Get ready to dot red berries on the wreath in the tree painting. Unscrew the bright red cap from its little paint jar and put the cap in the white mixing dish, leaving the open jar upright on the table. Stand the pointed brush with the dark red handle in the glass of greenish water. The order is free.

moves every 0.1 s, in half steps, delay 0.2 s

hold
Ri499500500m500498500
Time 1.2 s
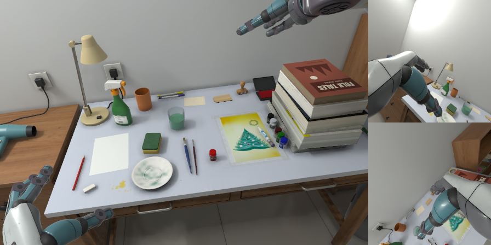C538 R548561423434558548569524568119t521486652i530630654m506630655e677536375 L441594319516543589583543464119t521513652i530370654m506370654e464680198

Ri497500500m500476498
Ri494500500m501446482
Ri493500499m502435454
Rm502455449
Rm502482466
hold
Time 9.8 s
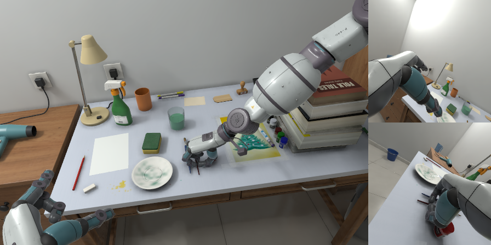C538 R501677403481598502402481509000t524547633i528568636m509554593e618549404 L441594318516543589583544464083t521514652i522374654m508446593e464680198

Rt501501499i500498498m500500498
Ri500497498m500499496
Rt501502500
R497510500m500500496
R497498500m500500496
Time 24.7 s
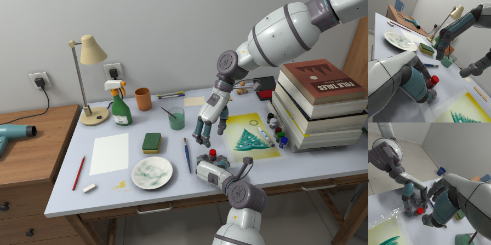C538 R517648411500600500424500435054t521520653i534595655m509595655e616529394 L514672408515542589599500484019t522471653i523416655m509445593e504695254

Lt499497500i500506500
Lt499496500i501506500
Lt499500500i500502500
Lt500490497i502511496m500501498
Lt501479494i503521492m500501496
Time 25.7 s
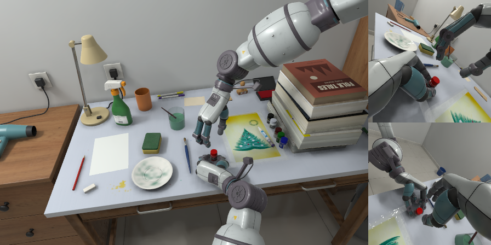C538 R517648411500600500424500435054t521520653i534595655m509595655e616529394 L514672408515542589599500484011t522466653i524425655m509446588e504695254

R500504500t500502500i500498500m500498500
R501518499t500505500i500495500m500495500 Lm500500496
R501536496t500508500i500495500m500495500
R501544496t500504500i500495500m500495500 Lm500500497
R501544496t500503500i500494500m500495500 Lm500499497
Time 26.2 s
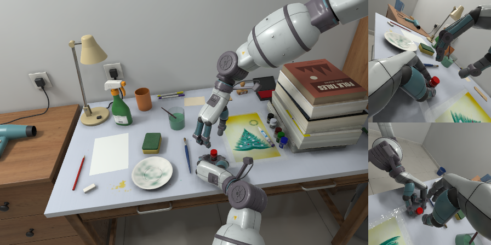C538 R517651411500600500424500435048t521524653i534592655m509592655e616530395 L514672408515542589599500484011t522466653i524425655m509446582e504695254

R500542497t500503500m500495500
R500540497m500497500
R500536497t500499500m500499500
R500530500t500504499i500497499m500497499
R500516500t500500501i501500500m501500500
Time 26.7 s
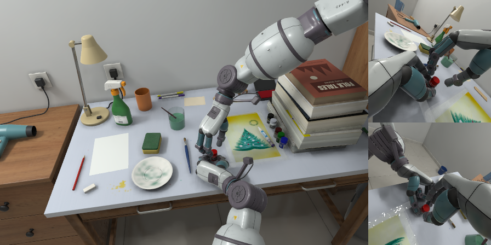C538 R517662410500600500424500435036t522529653i533585655m509585655e613536399 L514672408515542589599500484011t522466653i524425655m509445579e504695254

Rt500500501i501500500m500501500 Lt501485497i502514496
Rt500504500i500499500m500499500 Lt501482495i503517494
Rt500501500i499501500m500502501 Lt501479494i503520493
Rt500502500i499499500m500500501 Lt502475492i504524491
Rt500504500i500496500m500497501 Lt502473491i505527489
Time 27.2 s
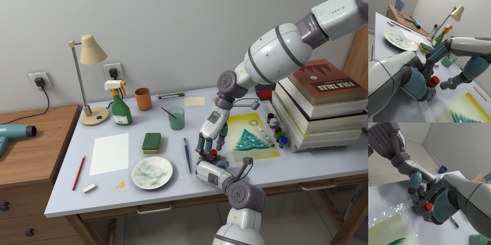C538 R517665410499600500424499435031t522531653i534584654m509583654e613538399 L514672408515542589599500484011t523466653i524424655m509445579e505695254

Rt500505500m500496501 Lt502472490i505528488
Rt500505500i500495500m500495500
Rt500505500i500495500m500495500 Lt503472491
Rt499500500i500495500m500495500
Rt500499500i500495500m500495500 Lt503475492i505525490m500499500
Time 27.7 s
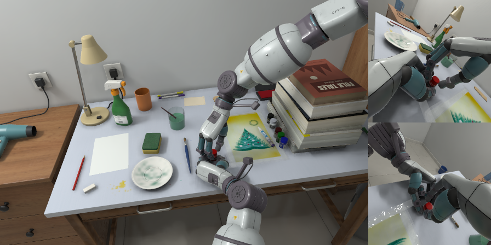C538 R517665410499600500424499435022t522536653i534579655m509578654e613538399 L514672408515542589599500484010t522465652i524425655m509445579e504695254

Rt500507498i500498499m500498499 Lt502481495i503519494m500499499
Rt502520494i499495498m500495497 Lt501488497i501512496
Rt503531490i498490496m499490495 Lt502485496i501515495
Rt503526491 Lt502488497i502513496
Rt502524492i498487496
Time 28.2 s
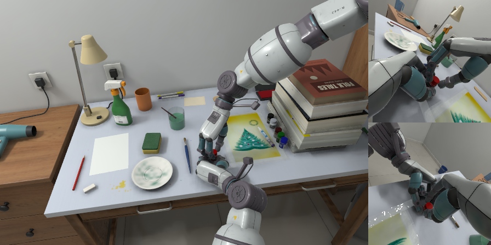C538 R517665410500600500424500435016t522539653i534576654m509575654e613538399 L514672408515542589599500484011t522466653i524424655m509444578e504695254

Rm500489495 Lm500500501
Rm500488495
Rt503524491i497486495
hold
R500504500
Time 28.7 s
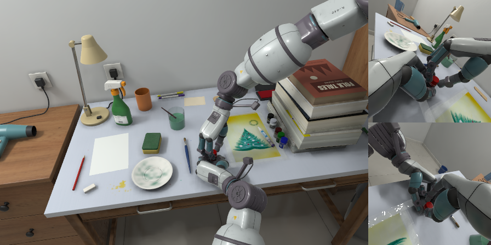C538 R517665410500600500424500435015t521540653i534576655m509575654e613538399 L514672408515542589599500484011t523466653i524424655m509444578e504695254

R500508500500492500500
R496508502501458499500t504527491m499487494e472526512
R492508503501424499500t504528490i497485495e441536516 Lt501486497i502514496
R487508502500406497500t502528490e428546518 Lt501483496i502517494
R489506498500402497500m500490496e433562522 Lt501480495i503520493
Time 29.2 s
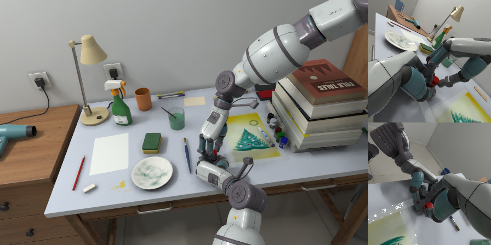C538 R517666410499600501440500420014t524540653i534576654m508573653e607542401 L514672408514542589599500484011t523466653i524424655m509444578e504695254

R493508496500402497500t496529489m500492496e438564519 Lt501478493i504524491
R497508494501408499500t494529489i498483494m500495497e445550512 Lt502475492i505526490
R497506494501442499500t491528489m500497498e462528505 Lt502472490i505529488
R497504497499478499500t488527490
R499506499 Li505528489
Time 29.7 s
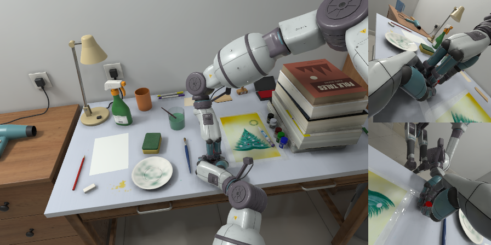C538 R516666409499600500519500402011t533542652i533578655m508568651e595554405 L514672408514542590599500485011t524465653i524424655m509444579e505695254

R499506499500498500500t485525490i498481493
R500506497500490500500
R500506494500454500500t483525490e480522503
R501506490500416500500e471542508
R503508491501400499500t482525490m501498499e460528501
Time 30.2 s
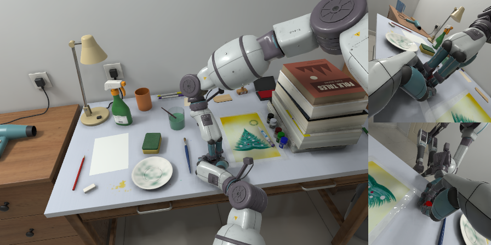C538 R515666409500600500529500404010t533542652i534578655m508568652e592556405 L514672408513542590599500485011t524466653i524425654m509444579e505695253

R503508491501402499500e456500491
R500508492501438499500t505528490i496487496m500487494
R498508496501476499500t512527490m499485493
R499508499500494500500
R499508499 L500502506
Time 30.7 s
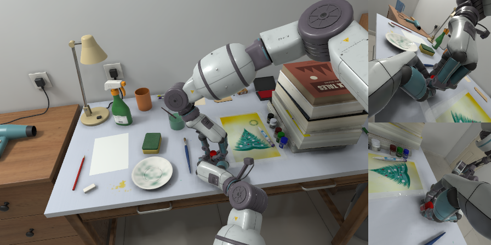C538 R516665408500600500584500446014t520541652i535576654m509574654e585558405 L514672407514542590599500485010t522465652i524424655m509444579e505696253

R500506497500492500500i497484495m500491496
R504504501500454500500
R507502504500412500500
R506500505500394500500e497476492
R503498506501390499500i497483494m499494497e518490501 L499500501
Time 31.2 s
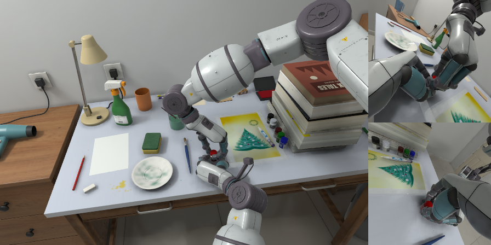C538 R517666409500600500595500468013t529541653i534578655m509569652e583555403 L514672408515542589599500484010t522465652i524424655m509444579e505695254

R503498506503388500500e541500509 Lt503478494i504522492
R500498503503388500500 Lt502485496i502516495m500500499
R500498500503388500500e558478503 Lt502487497i502514496
R500498500504388501500 Lt501484495i502517494
R501496501503390503500e592490504 Lt501480495i503520493
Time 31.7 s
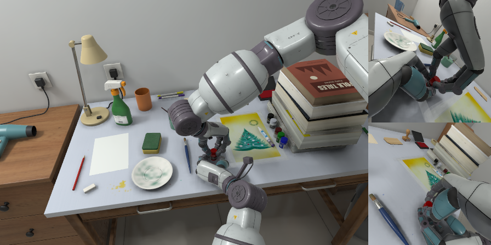C538 R517665410501600499576500565012t530542652i534579655m508569651e593552404 L514672408514542589599500484011t523465653i524424655m509444578e505695254

R501496501501390501500t498527490i497482494 Lt501484496i503518494
R501498501501388501500e626512503 Lt501481495i503521493m500500501
R500496500500396503500 Lt501478493i504524491
R500496500502434504500 Lt501475492i505526490
Lt501473491i505529488
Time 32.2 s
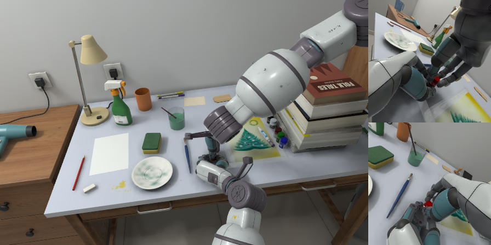C538 R517665410502600500483501599012t529542652i534579655m508569652e621552405 L514672408515542589599500484011t523465653i524424655m509444578e504695254

R497500500500496503500
R497498500t497527490m501495498 L500502500
Rt497520493i498486496m500496499
Rt499507498i499495499m500498500
R497498500t501500500i499500500m500499499
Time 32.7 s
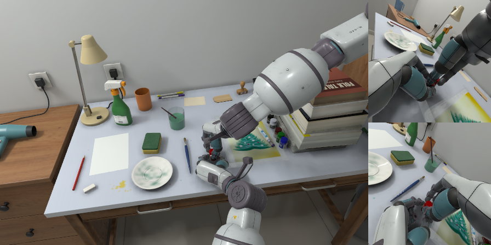C538 R517665410500600500465500594012t529542653i534579655m508570652e625553405 L514672408515542589599500484010t523464653i524424655m509444578e505695254

Rt501500500i500501500m500500499
Rt501500499
Ri500501500m500501500
Rt500499499i500503499m500503500
Rt497494500i499505499m500511501
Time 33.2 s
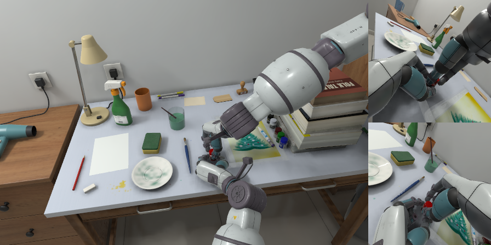C538 R517665410500600500465500593017t529539653i535581656m508571652e625553405 L514672408515542589599500484010t523464653i524424655m509444578e505695254

Rt494491501m501515502
Rt494493501m501513502 Lt502476492i505527489
Rt496497500m501505501 Lt501483495i503520493m500500499
Rt497500500m501500501 Lt501490498i501513496
R500500500500502500500i500499500
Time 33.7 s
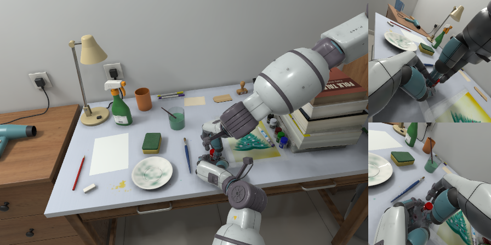C538 R517665410500600500464500593035t524531653i534586655m508586654e625553405 L514672408515542589599500484010t522464652i526424655m509444578e505695254

R501492501500516500500t498500500 Lt501488497
R501482501500534500500t498500500 Lm500500501
R499480499499564499500t499500500e436480500
R499486499499590499500
R497496497499602499500t501500500
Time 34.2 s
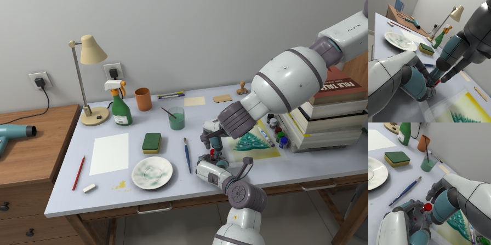C538 R517662410499600500483500598034t521531653i534585655m509585655e618551404 L514672408515542589599500484011t522466653i524424655m509444578e505695254

R497498497499604499500
R499500499500604497500e405506496
R500500500498604496500
R499502499497604497500
R499502499499604499500e452528501
